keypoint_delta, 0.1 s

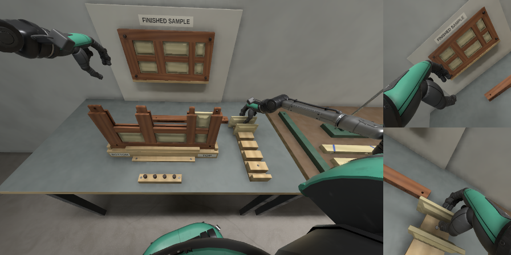R 314 488 541, -18 98 -1, -1 1 100, 34, tips 15 22 124, 24 72 126, 7 72 125, -10 40 66, -22 39 60. L -291 180 434, 7 90 43, -15 43 -89, 42, tips 15 -19 125, 24 -75 125, 6 -76 126, -10 -40 66, -22 -39 60. Base. Head -18 41. Camera 1324, 2 72 69, 100 -3 0

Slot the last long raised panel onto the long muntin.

R500499500500501510500501490t501508500i497493500m497493500r500500500l500500500 L500500500499502496501498504t500500500i500499501m499500500l500500500 B500500500
